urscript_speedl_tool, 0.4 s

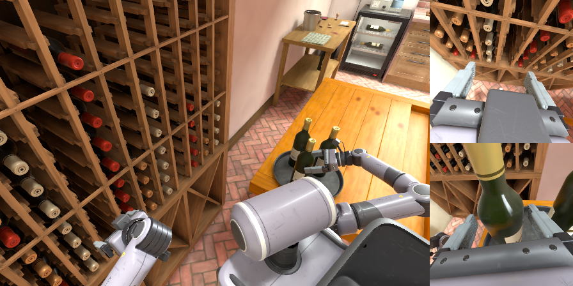R 431 826 805, -87 42 27, 29 -1 96, 94. L -257 608 340, -64 64 42, 56 1 83, 94. Camera 1781, 0 66 75, 100 0 0

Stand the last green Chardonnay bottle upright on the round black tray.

speedl(in_tool([0.008, 0.000, -0.207, 0.00, 0.00, 0.00]), a=5) # right
rq_move(0) # right
speedl(in_tool([0.000, 0.000, 0.000, 0.00, 0.00, 0.00]), a=5) # left
rq_move(0) # left
